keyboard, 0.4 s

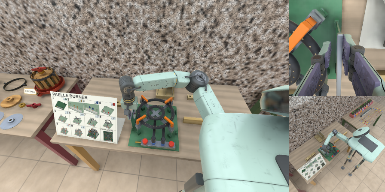R -96 639 457, 0 100 1, -99 -1 12, 19. Base. Camera 785, -2 72 70, 100 3 0

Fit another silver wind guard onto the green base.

> d10 r32 w13
